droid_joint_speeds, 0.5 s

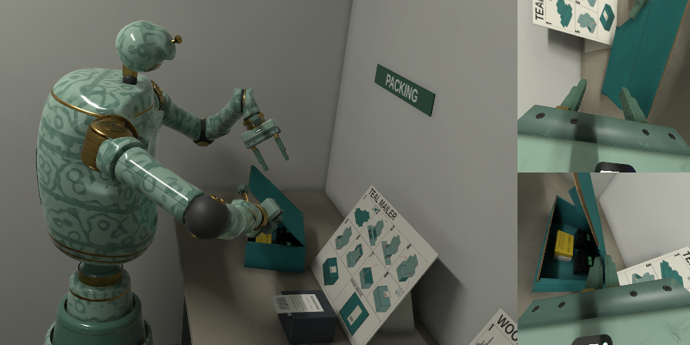R joints 83 40 -108 114 -9 -22 39, 489 2 155, 48 80 -35, 62 -3 78, 6. L joints 50 45 -28 131 95 -114 -3, 481 187 262, 54 -32 -78, -82 3 -58, 60. Torso joints 328. Base. Camera 359 -1589 869, 4 94 -34, 100 -1 10

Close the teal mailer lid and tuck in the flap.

[0.00, 0.00, 0.00, 0.00, 0.00, 0.00, 0.00, 0.93, 0.58, -0.40, -0.87, 0.05, 0.17, -0.57, 1.16, 0.45, 0.001, 0.000, 0.000, 0.000]
